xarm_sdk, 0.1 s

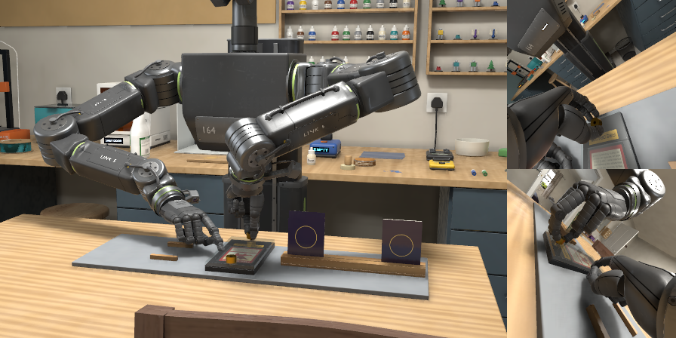R 485 80 5, 26 37 -89, 52 73 45, 0, tips 28 65 79, 24 92 102, 4 34 54, -8 32 50, -19 31 46. L 420 153 41, 0 0 -100, 91 42 0, 15, tips 14 -26 105, 20 -53 105, 5 -54 105, -8 -35 47, -18 -35 43. Base. Camera 1484 536 354, -93 -33 -17, -34 94 0
right.set_servo_cartesian([484.6, 79.7, 4.9, 153.1, -0.3, 144.7])
right.set_gripper_position(0)
right.move_thumb(27.7, 65.5, 79.5)
right.move_index(23.7, 91.9, 101.9)
right.move_middle(4.3, 34.0, 53.8)
right.move_ring(-8.0, 31.9, 49.7)
right.move_little(-18.6, 31.2, 46.0)
left.set_servo_cartesian([420.3, 153.5, 41.0, -179.9, 0.0, 115.0])
left.set_gripper_position(158)
left.move_thumb(14.0, -25.6, 104.5)
left.move_index(20.2, -52.5, 105.5)
left.move_middle(5.1, -53.7, 105.2)
left.move_ring(-8.0, -35.3, 47.4)
left.move_little(-18.0, -34.8, 42.7)
base.move(0.0, 0.0, 0.0)

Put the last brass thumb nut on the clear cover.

right.set_servo_cartesian([484.9, 78.3, -1.0, 154.4, -0.2, 144.5])
right.move_thumb(27.3, 66.1, 79.1)
right.move_index(22.0, 72.5, 105.7)
right.move_middle(4.3, 34.0, 53.7)
right.move_ring(-8.2, 31.4, 50.4)
right.move_little(-18.5, 31.2, 45.9)
left.set_servo_cartesian([420.4, 153.3, 40.8, -179.9, -0.2, 115.0])
left.set_gripper_position(267)
left.move_thumb(13.0, -20.5, 104.5)
left.move_index(20.2, -58.8, 105.4)
left.move_middle(5.1, -59.0, 105.1)
left.move_ring(-8.0, -35.3, 48.4)
left.move_little(-18.0, -32.8, 46.7)
base.move(-0.1, 0.0, 0.0)
